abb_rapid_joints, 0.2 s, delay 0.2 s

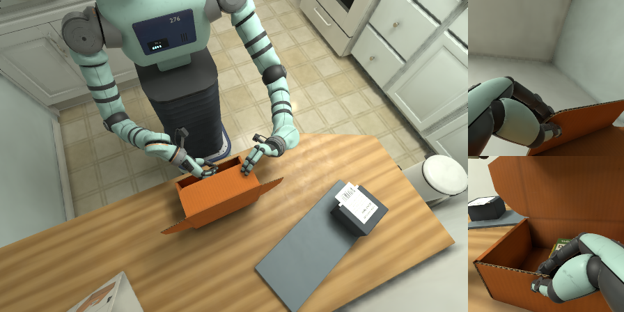R joints 28 14 -19 106 54 -72 71, 516 -7 914, 0 77 -64, 100 0 0, 0, tips 13 34 104, 17 43 105, 5 44 105. L joints 45 27 -21 74 -34 47 57, 614 59 1074, 48 -86 -15, -1 16 -99, 0, tips 13 -33 104, 18 -42 104, 4 -42 105. Torso joints 251. Base. Camera 791 -49 1662, -36 15 -92, 38 93 0
T_ROB_R: MoveAbsJ [28.4,13.6,-18.9,105.8,54.1,-71.5,71.5], vmax, fine, tool0;
T_ROB_R: g_MoveTo 0.0;
T_ROB_R: Set_thumb [13.1,34.0,103.9];
T_ROB_R: Set_index [17.2,43.2,104.7];
T_ROB_R: Set_middle [4.8,43.8,105.4];
T_ROB_L: MoveAbsJ [45.3,26.5,-20.7,73.9,-34.4,47.2,56.8], vmax, fine, tool0;
T_ROB_L: g_MoveTo 0.0;
T_ROB_L: Set_thumb [12.9,-32.7,104.1];
T_ROB_L: Set_index [17.8,-42.2,104.3];
T_ROB_L: Set_middle [3.6,-42.2,105.0];
Set_torso [250.7];
Set_base [0.0,0.0,0.0];

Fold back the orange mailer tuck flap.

T_ROB_R: MoveAbsJ [28.5,13.6,-18.8,105.8,54.2,-71.7,71.6], vmax, fine, tool0;
T_ROB_R: g_MoveTo 0.3;
T_ROB_R: Set_thumb [19.1,64.1,85.9];
T_ROB_R: Set_index [16.1,25.0,94.7];
T_ROB_R: Set_middle [4.1,31.7,98.4];
T_ROB_L: MoveAbsJ [45.4,30.2,-23.8,79.4,-31.2,35.8,70.9], vmax, fine, tool0;
T_ROB_L: Set_thumb [16.9,-62.7,87.1];
T_ROB_L: Set_index [15.7,-24.9,94.6];
T_ROB_L: Set_middle [4.6,-29.3,97.0];
